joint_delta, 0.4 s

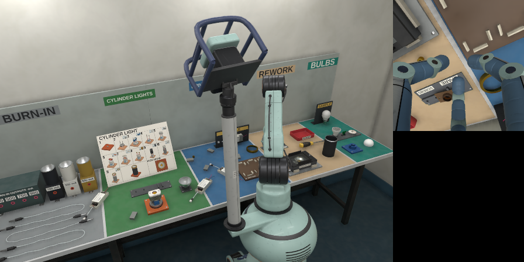R joints 31 30 101 6 42 -68, 420 -266 119, 0 -1 -100, 84 54 0, 28, tips 0 -22 146, 19 11 147, -19 11 147. Torso joints 278. Base. Camera -861 578 1082, 83 -25 -49, -31 -95 -5

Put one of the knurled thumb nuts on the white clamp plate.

R500499501500499500500t500500500i500500500m500500500 B501464500
